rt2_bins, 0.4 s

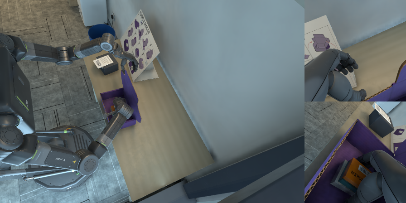R 462 -19 794, 5 3 -100, 0 100 3, 96, tips 15 -13 123, 21 105 125, 5 104 124, -13 106 122, -28 104 102. L 586 137 957, 1 -34 -94, -100 0 0, 50, tips 15 -14 124, 21 -79 125, 4 -79 126, -12 -80 122, -27 -82 109. Base. Camera 316 -550 1862, 30 42 -86, 92 -37 14

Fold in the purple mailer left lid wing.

0 128 128 128 128 128 128 0 129 129 128 128 128 128 127 130 129 128 128 128 128 128 128 96 128 123 117 111 129 123 128 128 128 128 128 128 128 128 128 128 128 128 128 128 128 128 128 128
